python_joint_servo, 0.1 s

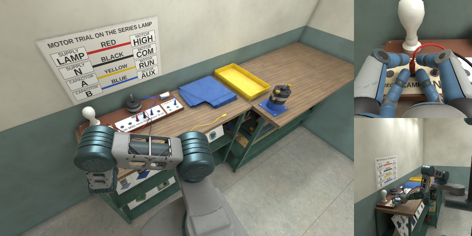R joints 10 -81 64 111 69 -22 -147, 641 258 59, 95 8 -30, -15 -72 -68, 23, tips 0 -22 157, 21 0 157, 0 21 157, -21 0 158. Torso joints 579. Base. Camera 11 128 749, 60 -29 -74, -44 -90 0
arm.servo_j([0.178, -1.406, 1.121, 1.939, 1.208, -0.383, -2.574])
arm.gripper.move(0.023)
arm.move_thumb(0.000, -0.022, 0.157)
arm.move_index(0.021, 0.000, 0.157)
arm.move_middle(0.000, 0.021, 0.157)
arm.move_ring(-0.021, 0.000, 0.158)
torso.move(0.579)
base.move(0.000, 0.000, 0.000)

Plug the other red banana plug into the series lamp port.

arm.servo_j([0.097, -1.332, 1.058, 1.837, 1.141, -0.128, -2.672])
arm.gripper.move(0.029)
arm.move_thumb(0.000, -0.024, 0.158)
arm.move_index(0.023, 0.000, 0.157)
arm.move_middle(0.000, 0.024, 0.157)
arm.move_ring(-0.024, 0.000, 0.158)
torso.move(0.574)
